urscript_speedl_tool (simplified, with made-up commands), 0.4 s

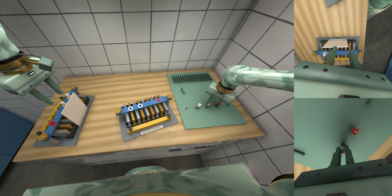R 364 468 319, 0 100 1, 72 1 -69, 14. L -340 280 222, 1 100 0, -24 0 -97, 38. Base. Camera 517, 0 79 61, 100 0 0

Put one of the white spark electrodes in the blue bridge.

right: speedl(in_tool([-0.073, -0.062, -0.140, 0.00, 0.00, 0.00]), a=5)
right: rq_move(255)
left: speedl(in_tool([0.000, 0.000, 0.000, 0.00, 0.00, 0.00]), a=5)
left: rq_move(168)
set_base([0.000, 0.000, 0.000])
